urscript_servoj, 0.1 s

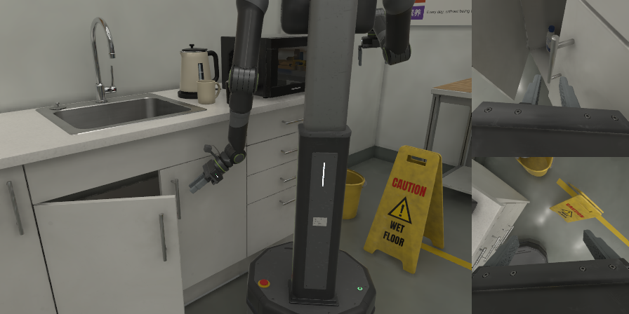R joints 35 18 88 14 -115 8, 589 -311 1055, 13 -9 -99, -5 -100 8, 110. L joints -26 6 43 -61 -52 -24, -36 461 656, -23 76 -61, 96 29 0, 30. Torso joints 885. Camera -1280 169 1246, 93 10 -35, 10 -100 -1
servoj([0.6044, 0.3156, 1.5351, 0.2388, -2.0011, 0.1425]) # right
rq_move(0) # right
servoj([-0.4488, 0.1066, 0.7540, -1.0596, -0.9158, -0.4240]) # left
rq_move(185) # left
set_torso([0.885])

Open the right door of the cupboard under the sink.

servoj([0.6053, 0.3154, 1.5353, 0.2383, -2.0022, 0.1427]) # right
servoj([-0.4400, 0.1221, 0.7293, -1.0550, -0.8987, -0.4132]) # left
